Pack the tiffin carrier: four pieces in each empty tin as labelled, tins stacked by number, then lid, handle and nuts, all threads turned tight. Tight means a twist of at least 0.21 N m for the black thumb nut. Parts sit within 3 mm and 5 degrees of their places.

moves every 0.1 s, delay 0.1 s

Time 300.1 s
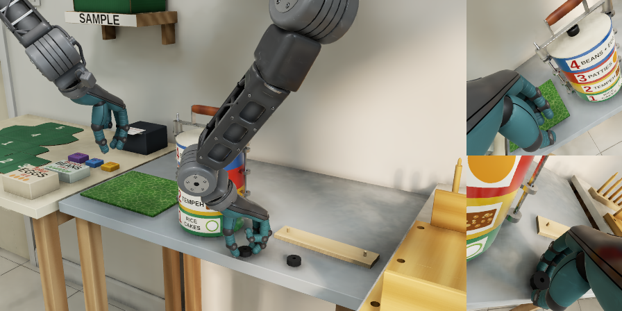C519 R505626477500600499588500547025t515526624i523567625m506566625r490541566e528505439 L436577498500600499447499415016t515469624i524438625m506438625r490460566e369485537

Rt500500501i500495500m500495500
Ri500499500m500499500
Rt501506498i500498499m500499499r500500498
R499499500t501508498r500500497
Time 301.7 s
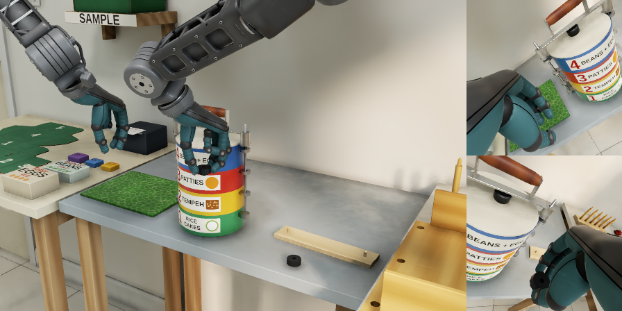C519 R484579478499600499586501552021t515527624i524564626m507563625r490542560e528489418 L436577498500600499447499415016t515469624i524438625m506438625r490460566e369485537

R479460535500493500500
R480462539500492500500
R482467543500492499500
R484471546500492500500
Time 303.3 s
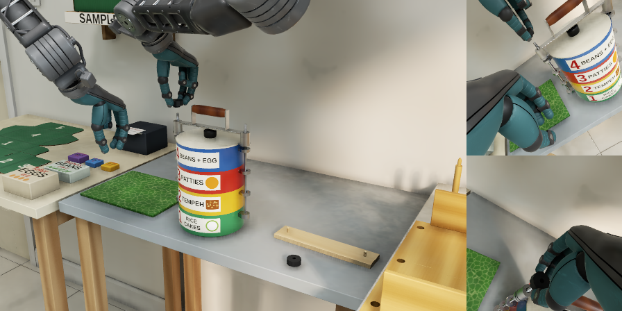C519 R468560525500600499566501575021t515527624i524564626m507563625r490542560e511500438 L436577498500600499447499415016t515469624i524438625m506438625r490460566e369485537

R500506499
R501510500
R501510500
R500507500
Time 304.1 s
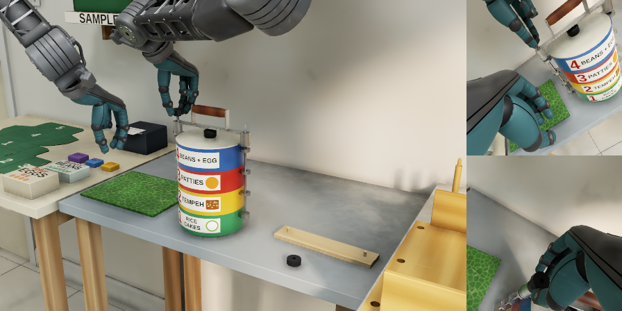C519 R468566525500600499566501575021t515527624i524564626m507563625r490542560e511501440 L436577498500600499447499415016t515469624i524438625m506438625r490460566e369485537

R500505500
R500504500
hold
hold
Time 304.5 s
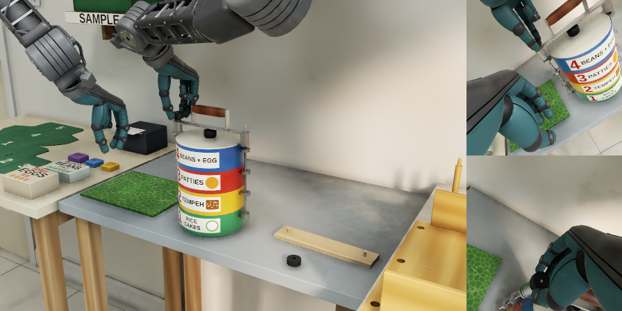C519 R468567525500600499566501575022t515527624i524564625m507563625r490542559e512501440 L436577498500600499447499415016t515469624i524438625m506438625r490460566e369485537

Rt501505499i500497499m500498499r500500499
Rt500502500i500499500m500499500r500500499
Rt500499500i500501500m500501500r500500501
Rt500497500i500503500m500503500r500500501
Rt500495500i500505500m500505500
hold
Rt500499500i500504500m500505500r500499502
Rr500499504
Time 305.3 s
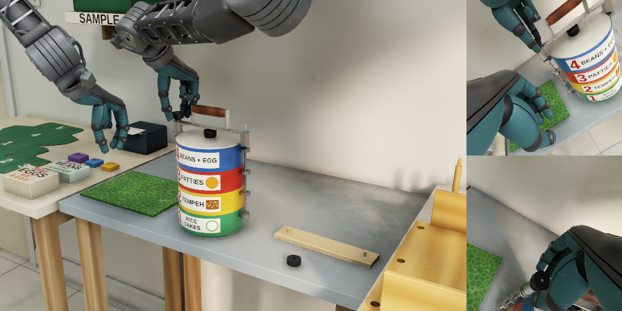C519 R468567525500600499566501575031t515522624i524569626m507568625r490542560e512501440 L436577498500600499447499415016t515469624i524438625m506438625r490460566e369485537

Rr500499504
Rr500500503
R500499500r500500502
R500498500
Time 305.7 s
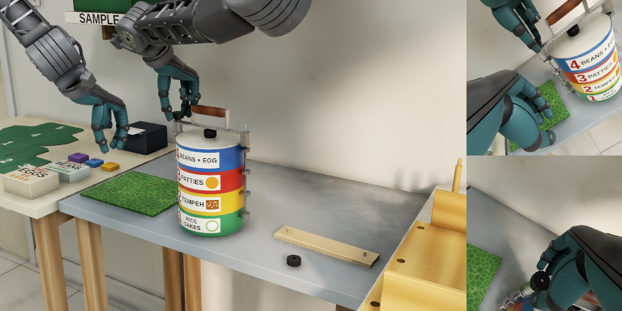C519 R468567525500600499566501575033t515523624i524571626m507571625r490540564e512501440 L436577498500600499447499415016t515469624i524438625m506438625r490460566e369485537

R500495499r500500501
R500485499
R501474495
R507470479
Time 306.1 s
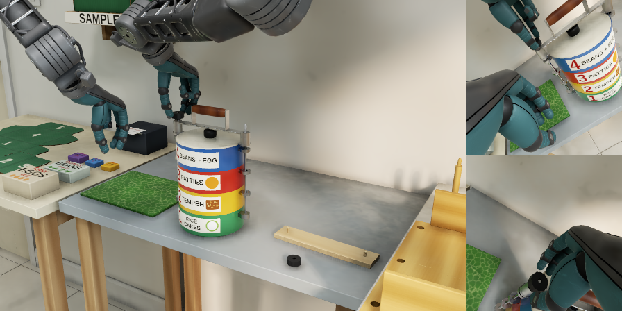C519 R468565525500600499566501575033t515523624i524571626m507571625r490541566e511501439 L436577498500600499447499415016t515469624i524438625m506438625r490460566e369485537

R514474462
R522487450
R526500447e543483466
R530512447500499500500
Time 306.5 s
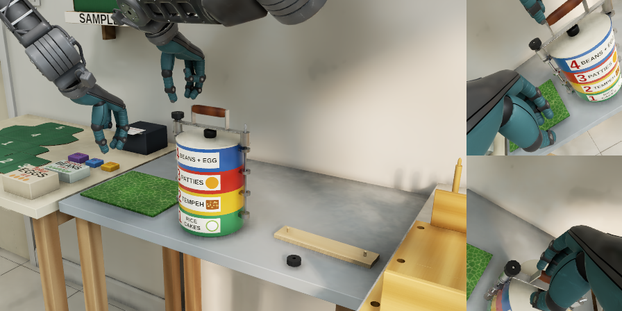C519 R473554512500600499566501575033t515523624i524571626m507571625r490541566e519495427 L436577498500600499447499415016t515469624i524438625m506438625r490460566e369485537

R532519450500497500500
R534524454500495499500
R536528458500494499500
R538531462500493500500
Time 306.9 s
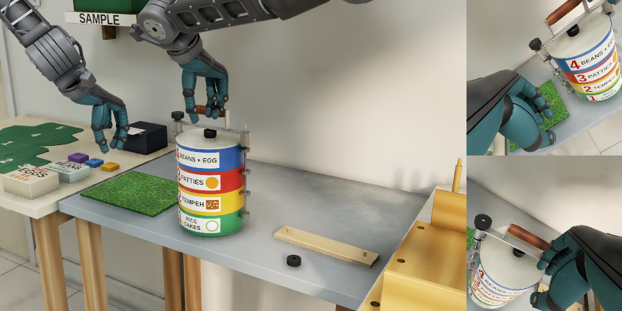C519 R486561491500600499563501578033t515523624i524571626m507571625r490541566e539488417 L436577498500600499447499415016t515469624i524438625m506438625r490460566e369485537

R540533465500492500500
R541536470500492500500e543490504
R541539473500491500500
R541541478500491500500
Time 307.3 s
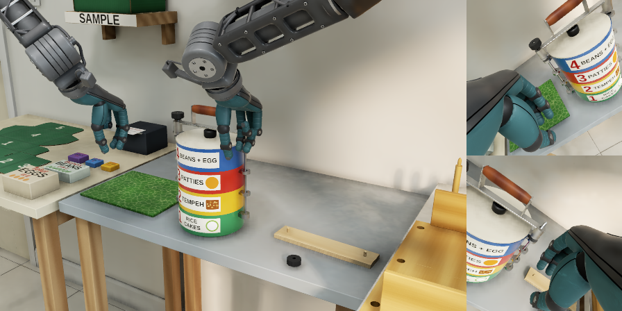C519 R502575476500600500554500584033t515523624i524571626m507571625r490541566e558482415 L436577498500600499447499415016t515469624i524438625m506438625r490460566e369485537

R542542481500491500500
R541544487499490500500
R540546491499490500500
R536547495500491500500
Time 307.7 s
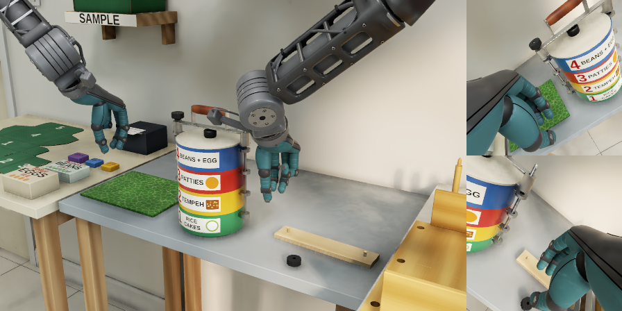C519 R519593468500600499542500591033t515523624i524571626m507571625r490541566e569481419 L436577498500600499447499415016t515469624i524438625m506438625r490460566e369485537

R530546497500491500500
R520539500500493500500
R511529501500496500500
R503515500499498500500
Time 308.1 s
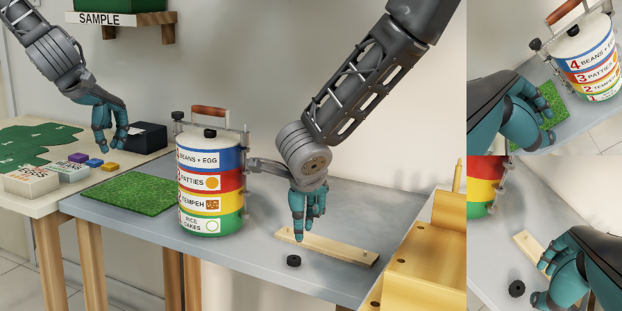C519 R532611466500600500530500595033t515523624i524571626m507571625r490541566e570487425 L436577498500600499447499415016t515469624i524438625m506438625r490460566e369485537

R500505499
R500500500500500500500
hold
hold
